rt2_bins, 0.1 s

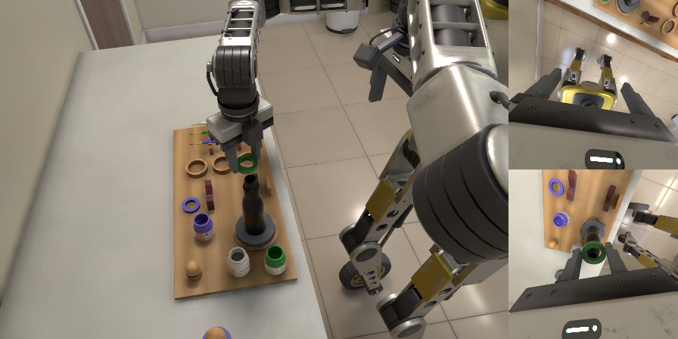R 433 -95 229, 0 0 -100, -94 -35 0, 43. L 214 28 371, 0 0 -100, 0 -100 0, 110. Base. Camera 535 413 763, -16 -66 -74, -96 29 -5

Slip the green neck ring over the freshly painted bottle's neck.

0 128 132 124 128 128 128 179 128 128 128 128 128 128 0 128 128 128
